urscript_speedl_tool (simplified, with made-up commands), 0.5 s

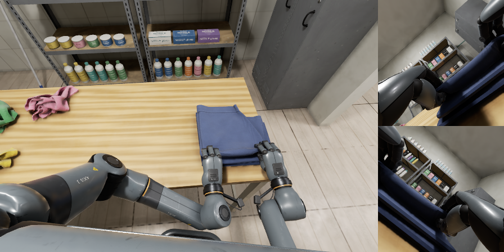R 275 635 328, -7 60 80, -9 -80 60, 3, tips 18 43 121, 25 62 125, 6 62 124, -13 56 121. L 87 635 308, -6 62 78, 1 79 -62, 2, tips 18 -44 121, 25 -63 124, 6 -62 125, -14 -58 122. Base. Head 5 55. Camera 1490, 0 82 57, 100 0 0

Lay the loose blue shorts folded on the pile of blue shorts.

right: speedl(in_tool([0.000, -0.021, -0.008, -0.11, -0.01, -0.01]), a=5)
right: rq_move(255)
right: set_thumb([0.000, 0.000, 0.000])
right: set_index([0.000, 0.000, 0.000])
right: set_middle([0.000, 0.000, 0.000])
right: set_ring([0.000, 0.000, 0.000])
left: speedl(in_tool([0.001, 0.021, -0.006, 0.09, 0.00, -0.01]), a=5)
left: rq_move(255)
left: set_thumb([0.000, 0.000, 0.000])
left: set_index([0.000, 0.000, 0.000])
left: set_middle([0.000, 0.000, 0.000])
left: set_ring([0.000, 0.000, 0.000])
set_base([0.000, 0.000, 0.000])
set_head([0.00, 0.00])
